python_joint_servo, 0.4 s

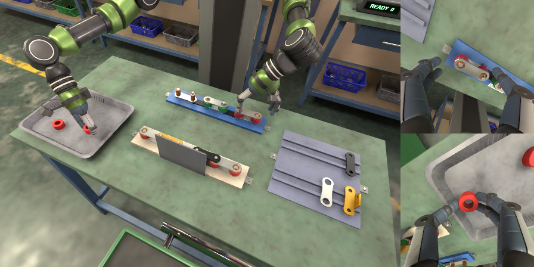R joints 29 9 76 41 -82 91, 505 -377 904, 1 0 -100, -57 -82 -1, 28, tips 0 -22 145, 12 23 146, -12 23 146. L joints -1 -20 109 39 -81 99, 342 147 924, -1 1 -100, 20 -98 -1, 94, tips 0 56 146, 12 -55 147, -12 -55 147. Torso joints 816. Base. Camera 884 43 1439, -62 -9 -78, -18 98 2
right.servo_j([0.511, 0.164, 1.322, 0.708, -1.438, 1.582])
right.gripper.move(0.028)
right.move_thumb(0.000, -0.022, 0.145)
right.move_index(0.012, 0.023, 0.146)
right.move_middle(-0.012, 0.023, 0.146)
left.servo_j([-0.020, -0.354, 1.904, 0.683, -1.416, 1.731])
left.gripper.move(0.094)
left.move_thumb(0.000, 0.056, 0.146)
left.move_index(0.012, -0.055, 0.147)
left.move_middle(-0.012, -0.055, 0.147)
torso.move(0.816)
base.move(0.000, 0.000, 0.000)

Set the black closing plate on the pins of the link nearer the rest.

right.servo_j([0.391, -0.108, 1.685, 0.693, -1.434, 1.736])
right.gripper.move(0.013)
right.move_thumb(0.000, -0.014, 0.142)
right.move_index(0.012, 0.015, 0.145)
right.move_middle(-0.012, 0.016, 0.145)
left.servo_j([0.280, -0.289, 1.833, 0.673, -1.390, 1.749])
